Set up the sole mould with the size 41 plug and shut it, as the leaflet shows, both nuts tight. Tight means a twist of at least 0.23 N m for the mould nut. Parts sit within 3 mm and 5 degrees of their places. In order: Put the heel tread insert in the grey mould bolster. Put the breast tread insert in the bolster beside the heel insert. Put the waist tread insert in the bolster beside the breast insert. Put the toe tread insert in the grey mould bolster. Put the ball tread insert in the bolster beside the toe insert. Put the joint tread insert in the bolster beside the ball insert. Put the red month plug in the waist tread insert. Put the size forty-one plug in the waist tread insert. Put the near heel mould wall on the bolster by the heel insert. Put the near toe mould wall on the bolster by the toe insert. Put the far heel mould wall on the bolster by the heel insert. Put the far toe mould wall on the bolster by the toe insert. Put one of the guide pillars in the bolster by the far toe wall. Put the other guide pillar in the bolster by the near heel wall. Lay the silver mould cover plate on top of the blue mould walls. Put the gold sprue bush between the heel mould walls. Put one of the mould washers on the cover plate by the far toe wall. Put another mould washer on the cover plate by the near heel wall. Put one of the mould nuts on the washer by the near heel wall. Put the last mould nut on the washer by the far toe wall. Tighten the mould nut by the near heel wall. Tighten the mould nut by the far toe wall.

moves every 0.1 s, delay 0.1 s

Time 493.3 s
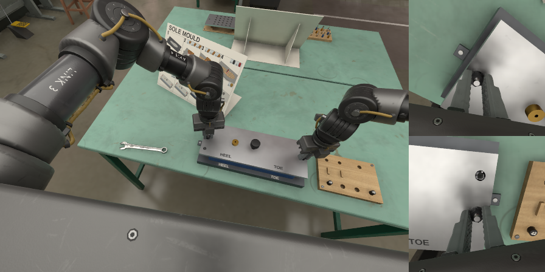C558 R595661327500600500600500498016e635561294 L504662348500600500600500503016e457552341 E509559

R499500498500557500500 L499499498501555500500e500499500
R499500498500558500500 L499499498501555500500e501501501
R499500498500557500500 L499499498500555500500e503497500
R498500498500557500500 L499499498500554501500e502499499
R498500498500558500500 L498499498500555501500e500501500
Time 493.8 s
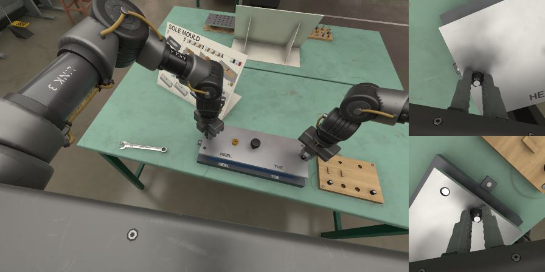C558 R595661327500600500554500416016e636564292 L504661348500600500561500421016e457551341 E509559

R498500499500557500500 L498499498500555500500e500500501
R498500499500554500500 L498499498500553500500e499501501
R498500499500542500500 L498499499500541500500
R498499499500528500500 L498499499500527501500
R498499499500519500500 L498499499500519501500e502498499
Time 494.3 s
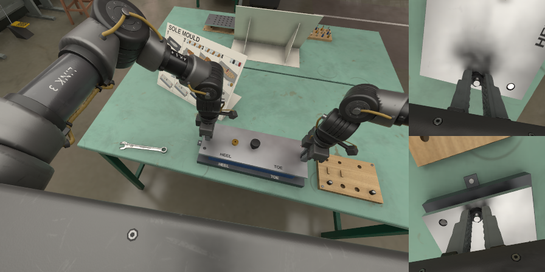C558 R595661327500600500462500408016e637568291 L504661348500600500473500404016e458551341 E509559

R498499499500517500500 L498499499500517500500e498502501
R498499499500517500500 L498499499500517500500e496504501
R498499499500518501500 L498499499500517500500
R498499499500518501500e500497501 L498499499500517501500
R498499499500517500500e499493503 L498499499500516501500
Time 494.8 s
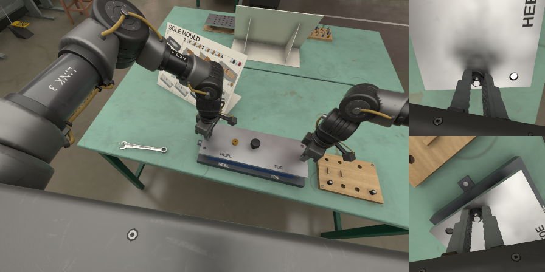C558 R595661326500600500436500423016e637568290 L504661348500600500446500416016e457551341 E509559

R499499499500511500500 L498499499500512500500
hold
hold
hold
L499499499500507501500e497504501
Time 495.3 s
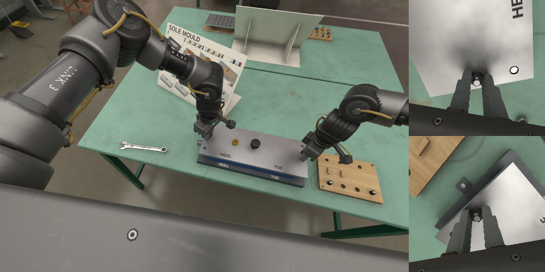C558 R595661326500600500428500431016e637567291 L504661348500600500436500423017e458551340 E509559

Re500498501 L499499499500511501500e497507500
L499499499500510500500
hold
hold
hold
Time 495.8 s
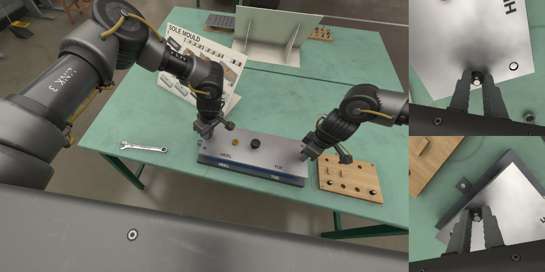C558 R595661327500600500428500431016e637566291 L504661348500600500429500430017e457552341 E509559

R499499499500501500517 L499499499500501500517
hold
hold
hold
L500499500
